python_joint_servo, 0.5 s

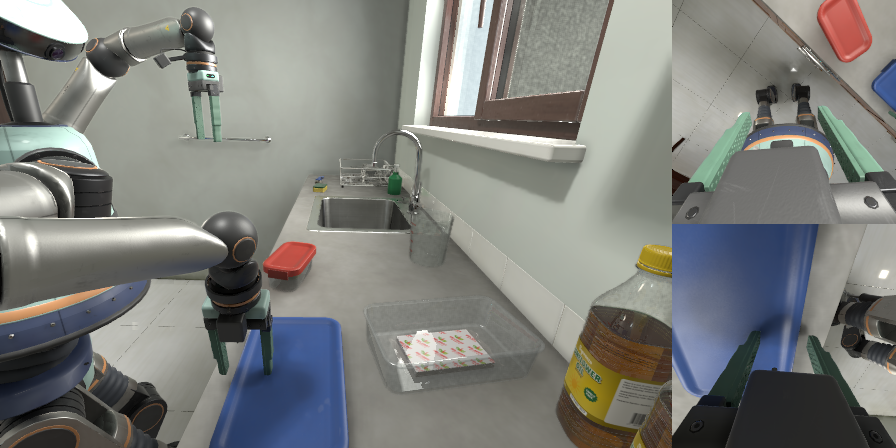R joints 78 127 -89 135 -84 71 -41, 195 -429 37, 11 13 -99, -73 68 1, 56. L joints 145 3 -105 72 -34 98 -114, 347 -25 351, 0 0 -100, 0 -100 0, 80. Torso joints 368. Camera 15 -791 404, 67 66 -33, 71 -71 3
right.servo_j([1.356, 2.222, -1.558, 2.359, -1.468, 1.244, -0.709])
right.gripper.move(0.056)
left.servo_j([2.533, 0.045, -1.836, 1.263, -0.602, 1.709, -1.987])
left.gripper.move(0.080)
torso.move(0.368)

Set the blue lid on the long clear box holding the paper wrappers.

right.servo_j([1.351, 2.250, -1.563, 2.397, -1.474, 1.235, -0.700])
right.gripper.move(0.010)
left.servo_j([2.532, 0.043, -1.837, 1.261, -0.602, 1.710, -1.988])
